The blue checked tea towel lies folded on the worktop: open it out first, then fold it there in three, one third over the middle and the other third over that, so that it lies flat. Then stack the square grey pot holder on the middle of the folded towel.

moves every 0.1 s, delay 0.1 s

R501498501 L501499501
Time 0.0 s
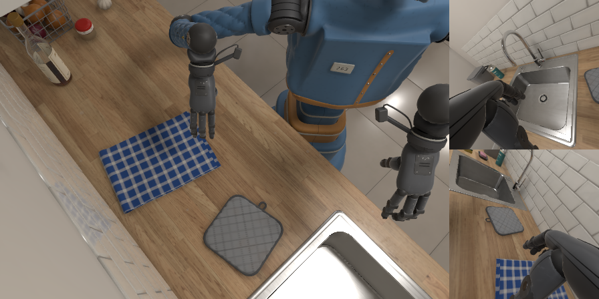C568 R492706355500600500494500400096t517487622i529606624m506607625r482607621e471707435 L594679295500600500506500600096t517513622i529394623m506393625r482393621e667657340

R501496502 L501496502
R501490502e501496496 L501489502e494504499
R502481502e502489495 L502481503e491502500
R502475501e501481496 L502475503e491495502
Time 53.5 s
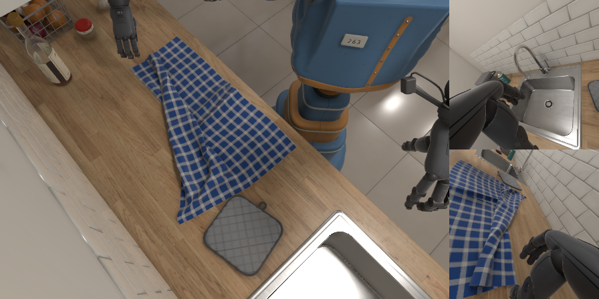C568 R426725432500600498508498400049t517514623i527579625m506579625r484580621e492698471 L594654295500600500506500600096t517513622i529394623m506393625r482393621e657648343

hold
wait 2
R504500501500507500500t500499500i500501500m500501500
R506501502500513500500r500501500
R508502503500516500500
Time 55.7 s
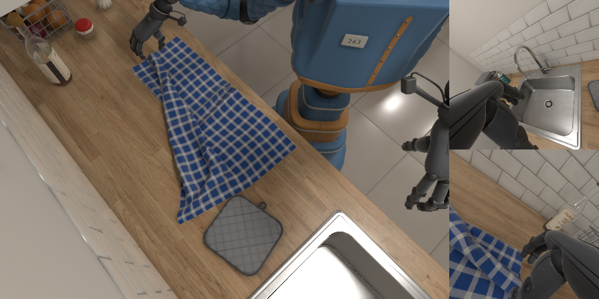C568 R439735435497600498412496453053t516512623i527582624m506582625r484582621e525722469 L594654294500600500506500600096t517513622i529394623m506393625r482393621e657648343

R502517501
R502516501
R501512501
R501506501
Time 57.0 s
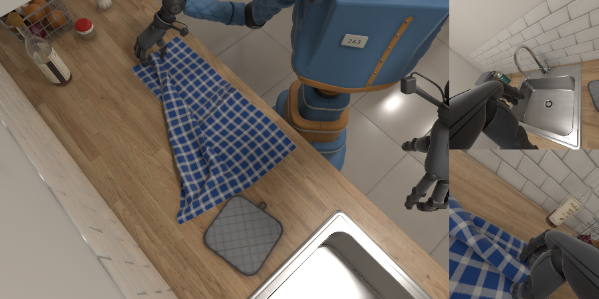C568 R439744435497600498410496456042t517518624i526577625m506578625r485578621e530725467 L594654295500600500506500600096t517513622i529394623m506393625r482393621e657648343

Rt500502500i500496500m500496500r500496500
Rt501510498i500494499m500496499
Rt500497501i500500501m500499500
Rt500504500i500498500m500498500r500495500
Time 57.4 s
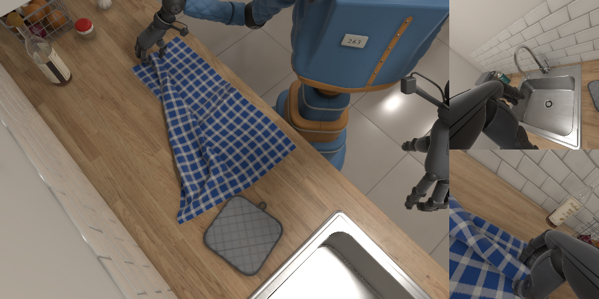C568 R439744435497600499410496456030t517526622i526571624m506573624r485574621e530725467 L594654295500600500506500600096t517513622i529394623m506393625r482393621e657648343

Rt501514497i499492499m500495499r501494500
Rt500499500i500499500m500497500r500498500
Rt500505499i500496500m500498500r500496500
Rt501512497i499492498m500496499r500496500
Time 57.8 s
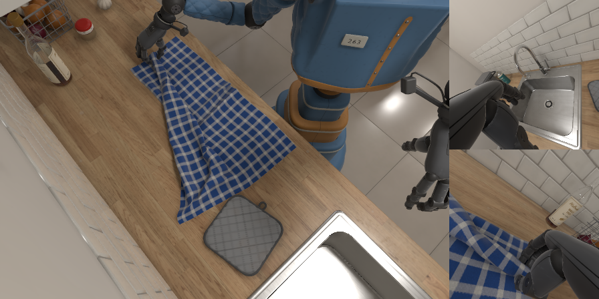C568 R439744435497600499410496456022t518530622i525568624m506570624r485569621e530725467 L594654295500600500506500600096t517513622i529394623m506393625r482393621e657648343

Rt502523492i499486496m500493498
Rt503523491i499486496m500492498r500497500
Rt502519491i499487496m500492498r500496500
Rt503519491i499486495m500493498
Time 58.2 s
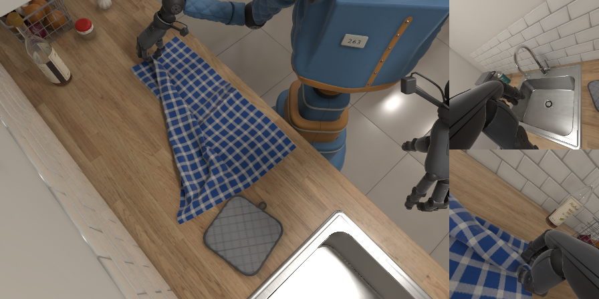C568 R439744435497600498410496456001t518544618i525560623m506564622r486564621e530725467 L594654294500600500506500600096t517513622i529394623m506393625r482393621e657648343

Rt503522489i499483494m500492498r500496500
Rt503523488i499482493m500491498r500497500
Rt503524486i498480492m500490497r500497500
Rt504525485i498479491m500489496r500497500
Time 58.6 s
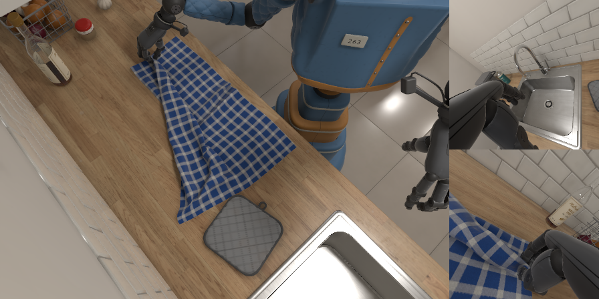C568 R439744435497600498410496456000t518545619i525560624m506562623r486560621e530725467 L594654294500600500506500600096t517513622i529394623m506393625r482393621e657648343

Rt504526485m500489496r500497500
Ri498479491
Rm500489496
Rt504527484i498478490r500499500
Rm500488495r500499500
hold
R501498501i498477490r500499500
R501490501
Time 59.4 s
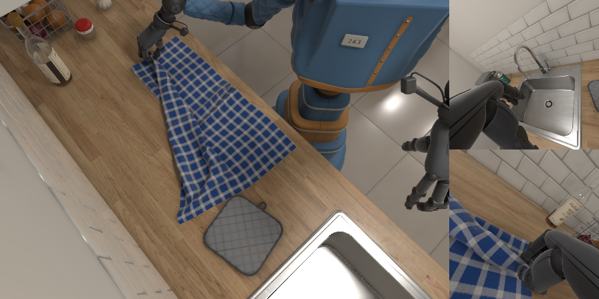C568 R439744435497600498410496456000t518545619i525560624m506561624r487556621e530725467 L594654294500600500506500600096t517513622i529394623m506393625r482393621e657648343

R500481501
R498476499500499501500t504528484
R494474497499499502500
R488471493498499503500r500499500
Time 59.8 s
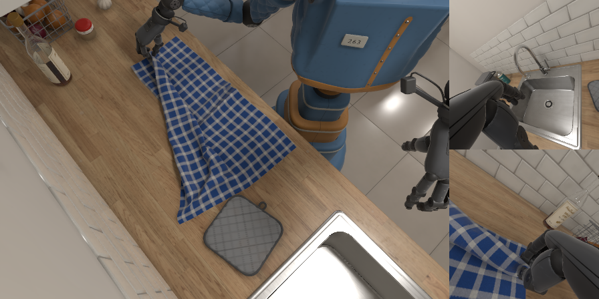C568 R439738435496600499411496456000t518545620i525559624m506561624r487555621e527723468 L594654295500600500506500600096t517513622i529394623m506393625r482393621e657648343

R483468490497499504500i498476489m500488495
R481467490497499505500t504528483
R481467489497499506500e474493492
R480468488497498506500t504529483m500487495e474492491
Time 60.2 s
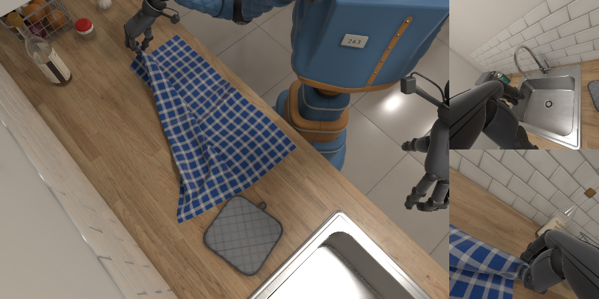C568 R431725431491599495412490454000t518545620i525559625m506561624r487554621e517720468 L594654294500600500506500600096t517513622i529394623m506393625r482393621e657648343

R478470488497498506500
R476474489497498506500
R476478489497498506500r500499500
R475480489497498506500
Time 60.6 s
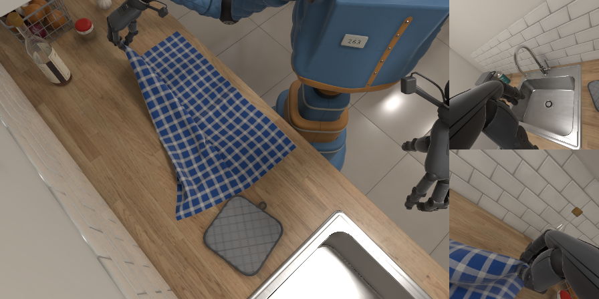C568 R421713425483598490414480453000t518545620i525559625m506561625r487554621e507716464 L594654294500600500506500600096t517513622i529394623m506393625r482393621e657648343

R476482489496498506500m500487494
R480485491497498505500
R486489494498498504500
R494493498
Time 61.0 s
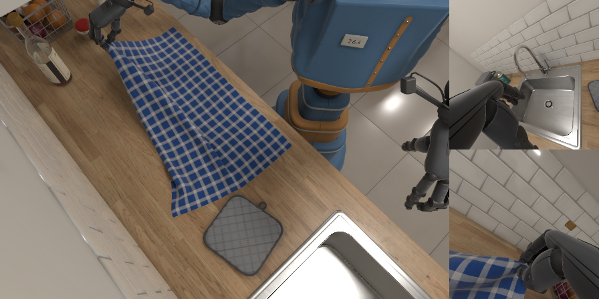C568 R410705420476596485418471451000t518545620i525559625m506561625r487553621e499712461 L594654294500600500506500600096t517513622i529394623m506393625r482393621e657648343

hold
hold
R501499501
hold
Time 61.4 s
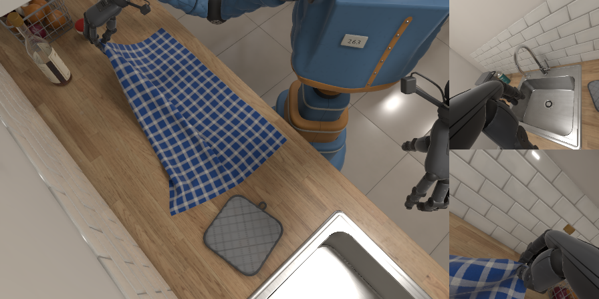C568 R408704419474595484419470450000t518545620i525559625m506561625r487553621e497711460 L594654295500600500506500600096t517513622i529394623m506393625r482393621e657648343

hold
hold
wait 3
R500499500499500501500
R492502496498499504500
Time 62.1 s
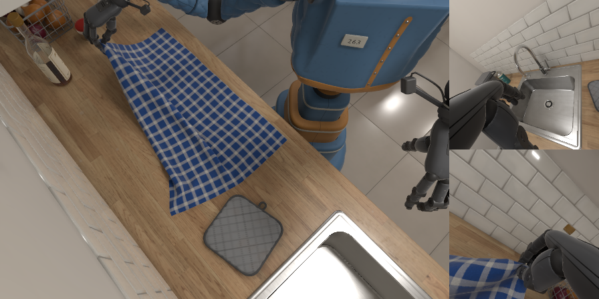C568 R408704419474595484419469451000t518545620i525559625m506561625r487553621e497711460 L594654294500600500506500600096t517513622i529394623m506393625r482393621e657648343

R483505491496498507500
R475508487494496509500
R472511485493496510500
R474515487493496511500
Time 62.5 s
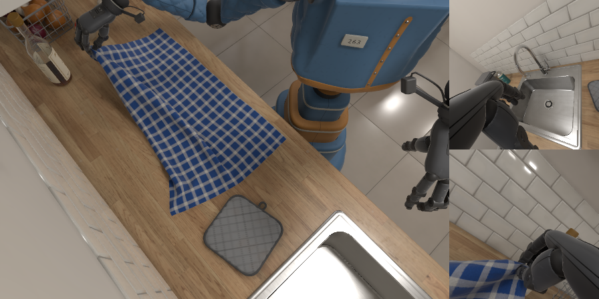C568 R399707414465591476425458450000t518545620i525559625m506560624r487553621e497712457 L594654294500600500506500600096t517513622i529394623m506393625r482393621e657648343

R478519489493496511500
R483522492493497509500
R487524494493497508500
R490522496494498507500
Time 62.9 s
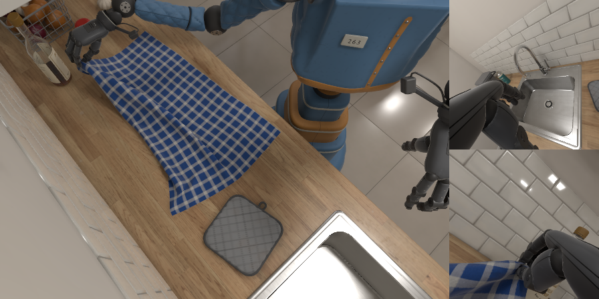C568 R389716409454582465434443451000t518545620i525559625m506560625r487553621e497714451 L594654295500600500506500600096t517513622i529394623m506393625r482393621e657648343

R492518498496499506500i498476489
R496509499498499504500
hold
hold
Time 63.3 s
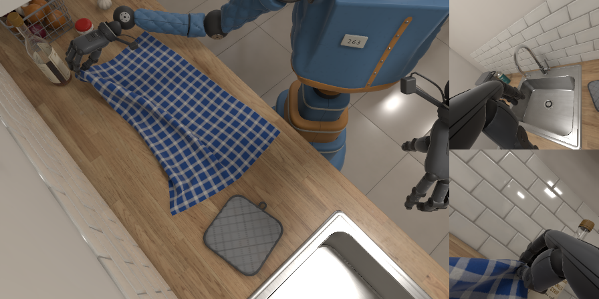C568 R386723407449577460440436453000t518545620i525559625m506560625r487553621e497716448 L594654294500600500506500600096t517513622i529394623m506393625r482393621e657648343

hold
hold
hold
R500506497
R499514495
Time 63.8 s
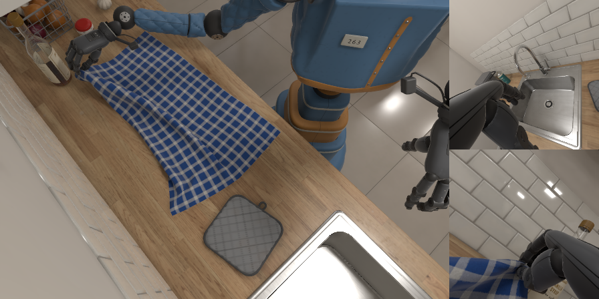C568 R386723407449577460440436453000t518545620i525559625m506560625r487553621e497716448 L594654294500600500506500600096t517513622i529394623m506393625r482393621e657648343

R502517497
R506516502501500499500
R510515507
R512514510501500498500
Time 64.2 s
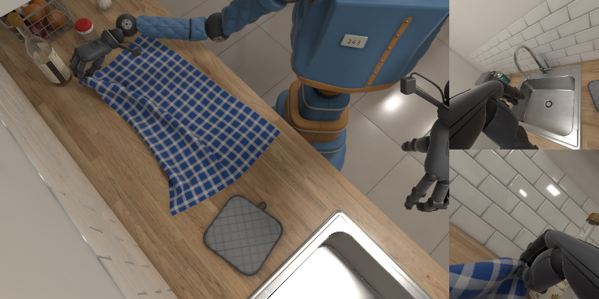C568 R386731406450577461439437452000t518545620i525559625m506560625r487553621e498717446 L594654294500600500506500600096t517513622i529394623m506393625r482393621e657648343

R513512512501500498500
R514510513502500498500
R514508514503500497500
R514507514503500496500
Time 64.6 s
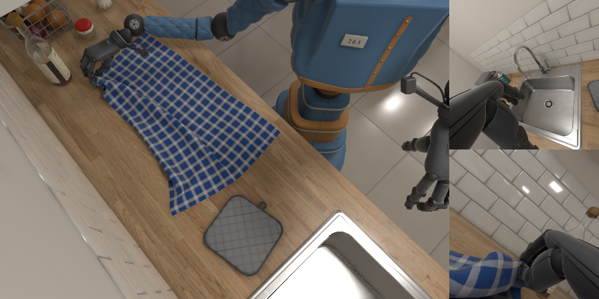C568 R392737411453580463437440451000t518545620i525559625m506560624r487553621e503720449 L594654294500600500506500600096t517513622i529394623m506393625r482393621e657648343

R514505513503500496500
R512504511502500497500
R507501507501500498500
R503500503
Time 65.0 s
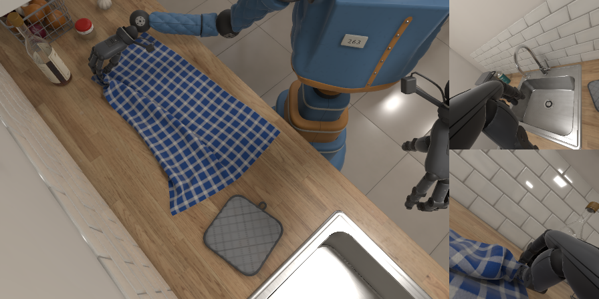C568 R397740416457584466434445448000t518545620i525559625m506560624r487553621e507721454 L594654295500600500506500600096t517513622i529394623m506393625r482393621e657648343

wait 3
Rt504528484i498477489
Rt502515493i499486494m500492497r500503500
Rt500496501i500497498m500499499r499508500
Rt499486503i500503500m500502500r499509500
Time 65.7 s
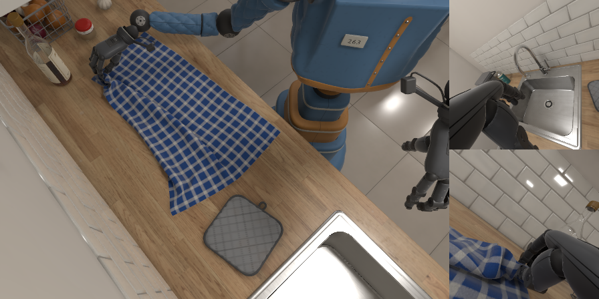C568 R397740417457584466434446448000t518545620i525559625m506560625r487554621e507721454 L594654295500600500506500600096t517513622i529394623m506393625r482393621e657648343

Rt499485503i500504500
Rt499487503m500502500
Rt499493501i500504500m500503500r500503500
Rt500493500i501507500m500508500r499508500
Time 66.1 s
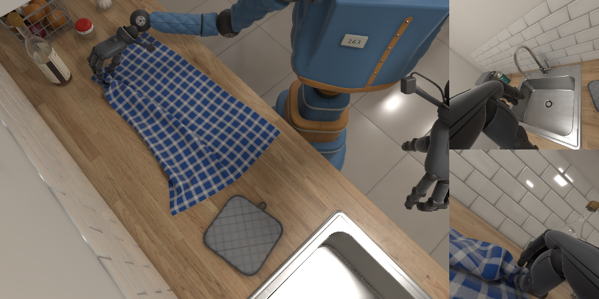C568 R397740417457584466434446448015t517530623i525563624m506562625r486563621e507721454 L594654295500600500506500600096t517513622i529394623m506393625r482393621e657648343

hold
hold
hold
hold
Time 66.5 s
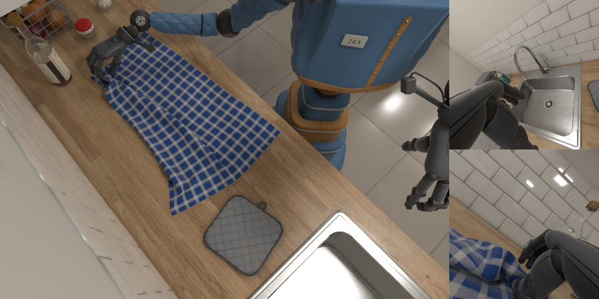C568 R397740417457584466434446448029t517524623i526569624m506570625r485570621e507721454 L594654294500600500506500600096t517513622i529394623m506393625r482393621e657648343

R501494501t500498500i500502500m500501500r500501500
R502485501
R501476502t500497500i500503500m500502500r500502500e496497501
R500472503501501498500t500498500m500502500r500502500
R499474503503503495500t500498500i500502500m500502500r500502500
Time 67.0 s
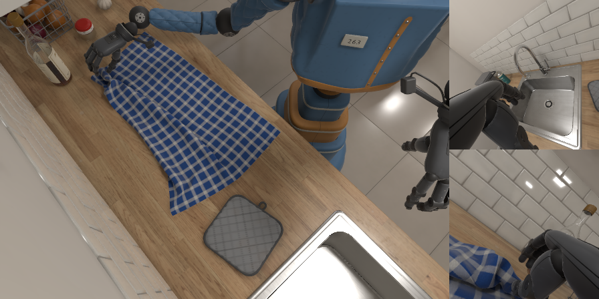C568 R397735417457584466434446448033t517522623i526572624m506571625r485572621e507720455 L594653295500600500506500600096t517513622i529394623m506393625r482393621e657648343

R498482503506505491500
R498490503507507489500t500498500i500502500m500502500r500502500
R497492503507508488500i500501500
R497493504508508487500t500498500i500502500m500502500r500502500
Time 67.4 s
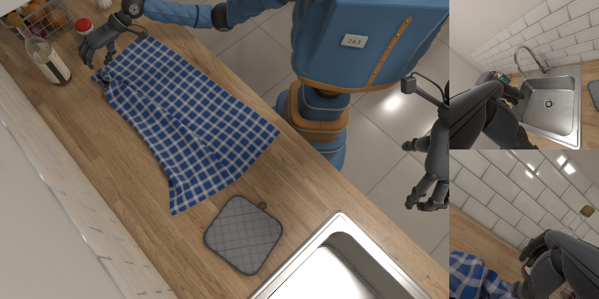C568 R397728418466591476424458450037t517520623i526574625m506574625r485574621e502716457 L594654295500600500506500600096t517513622i529394623m506393625r482393621e657648343

R497493505508508487500i500501500
R497494505507508489500i500501500m500501500r500501500
R498495504506507491500t500499500m500501500
R499496503504505493500
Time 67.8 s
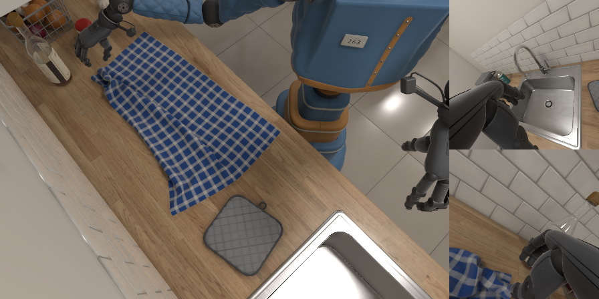C568 R395726420481598490413479456040t517518623i526575625m506575625r485576621e494710456 L594654295500600500506500600096t517513622i529394623m506393625r482393621e657648343

R500496502
hold
hold
R501499501
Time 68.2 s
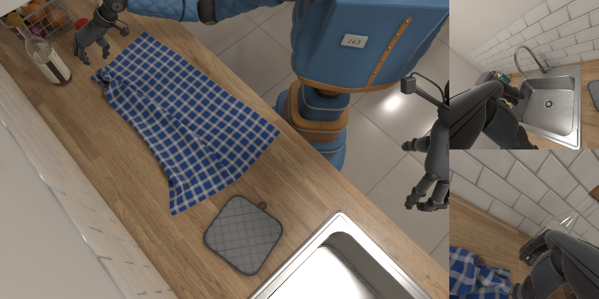C568 R395725421487599494410486460041t517518623i526576625m506576625r485576621e491707456 L594654295500600500506500600096t517513622i529394623m506393625r482393621e657648343

R504500504501498500500t500498500i500502500m500501500r500502500
R512503510501495499500
R521506518501492498500t500496500i500504500m500503500r500504500
R530510526502489497500t500497500m500503500
